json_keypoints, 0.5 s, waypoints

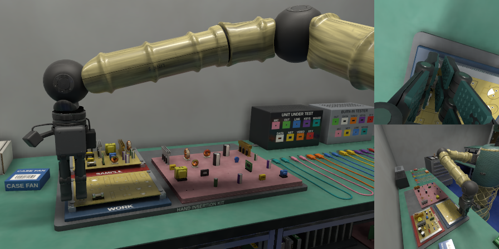R 774 101 65, 0 0 -100, 97 -24 0, 8. Camera 144 251 359, 80 -56 -23, -57 -82 3
{"arm": {"points": [774.0, 100.5, 185.4, 760.4, 104.4, 65.4, 787.3, 97.7, 65.4]}}

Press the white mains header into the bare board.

{"arm": {"points": [774.4, 99.9, 174.1, 764.5, 102.8, 54.1, 783.9, 98.0, 54.0]}}
